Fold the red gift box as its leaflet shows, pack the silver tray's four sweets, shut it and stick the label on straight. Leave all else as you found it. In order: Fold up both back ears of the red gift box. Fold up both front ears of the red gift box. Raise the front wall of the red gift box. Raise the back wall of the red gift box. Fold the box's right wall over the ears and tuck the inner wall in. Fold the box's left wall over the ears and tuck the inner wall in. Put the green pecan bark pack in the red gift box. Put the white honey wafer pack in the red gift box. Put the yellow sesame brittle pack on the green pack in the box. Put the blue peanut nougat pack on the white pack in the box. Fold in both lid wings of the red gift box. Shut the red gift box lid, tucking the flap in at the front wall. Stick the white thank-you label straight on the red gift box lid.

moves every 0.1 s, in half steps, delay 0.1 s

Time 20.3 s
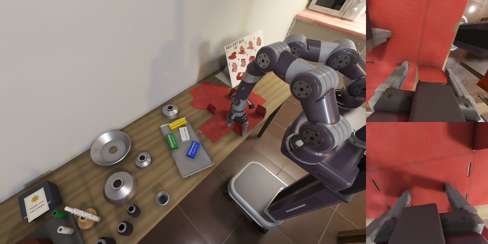C552 R587710434500600500576500565091e615591421 L578704397513598485565480426094e580581389

L478464526508500506500
L472460532508500508500
L469464540510498508500
L465468544510500508500
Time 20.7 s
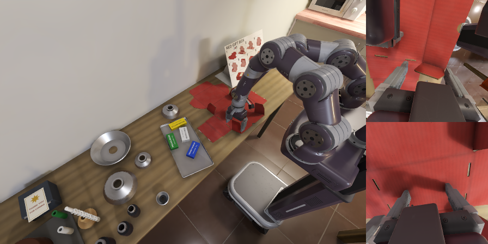C552 R587710434500600501576500565091e615591421 L574697402509599489565486426094e581575387

L461478549510500510500
L459488549512500510500
L461500547512500510500
L465508540510500510500
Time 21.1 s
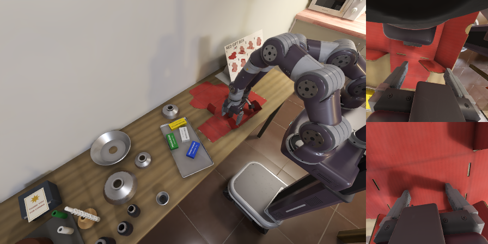C552 R587710434500600501576500565091e615591421 L567692410504600495566493425094e580574386

L472514530508500508500
L482516518508500506500
L492514508
L496512502
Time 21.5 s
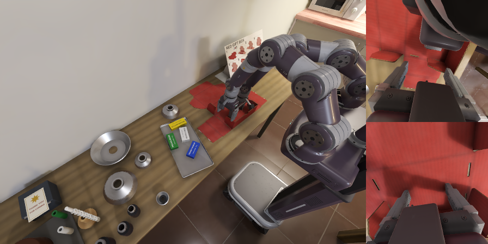C552 R587710434500600501576500565091e615591421 L563693416501600498566498425094e579575387

hold
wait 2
R508518498 L500514498
R508488498
R506450502498500500500
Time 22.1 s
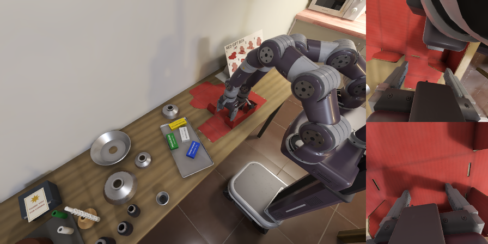C552 R587710434500600501576500565091e616590421 L562693416502600498566498425094e579575387

R498408506
R502394502500502500500
R518408482
R537432459500502498500
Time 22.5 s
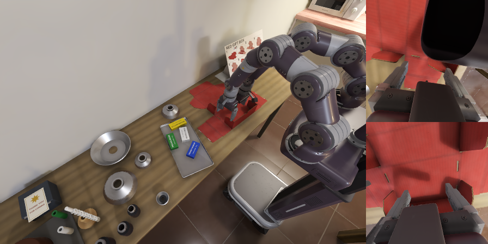C552 R588693435499600500576500564092e622574419 L562693416502600498566497425094e579575387

R551464441 L500514498504500504500
R555490435
R543514447
R528528468
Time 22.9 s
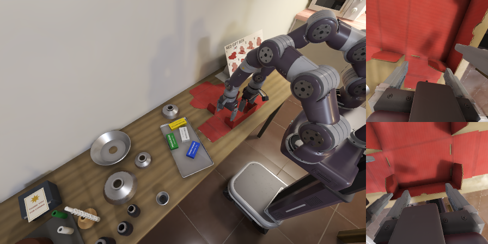C552 R598687423500600500577500564092e625567412 L562693416502600498566497425094e579576387

R514528484
R504520494
R500514498
R502512498
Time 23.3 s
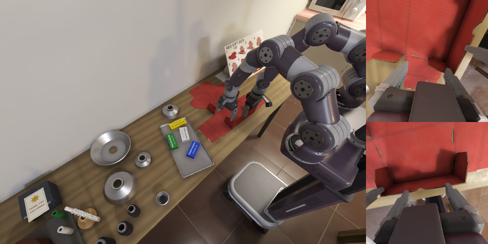C552 R600692420500600500577500564092e624570412 L562693416502600498566497425094e579576387

R502514500
R502518500 L498510500
R502520500 L490486510
R502522500 L476464526
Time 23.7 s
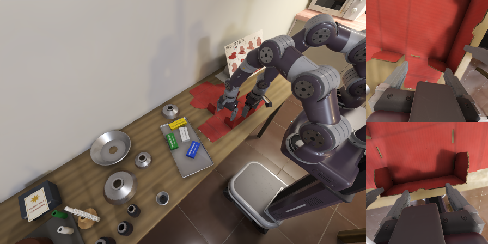C552 R600692420500600501577500564092e624570412 L562693416502600498566497425094e579575387

L453466555504502504500
L435486577502504502500
L427508585
L433522581500504500500
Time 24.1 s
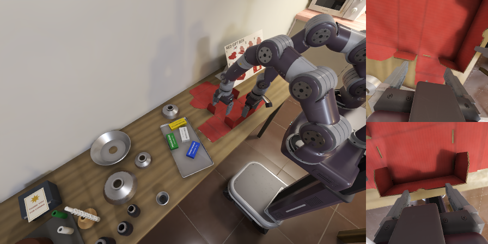C552 R600692420500600501577500564092e624570412 L552688428500600499565500424094e575581390

L457548553
L480570522
L496572506
L500556502
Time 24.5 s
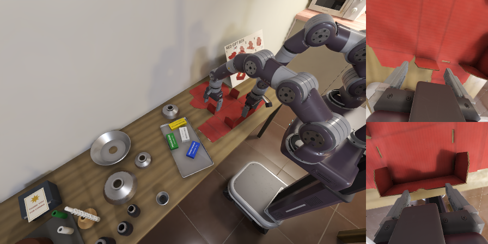C552 R600692420500600500577500564092e624570412 L544698437501600499564499423094e572597394

L500532500
hold
hold
hold
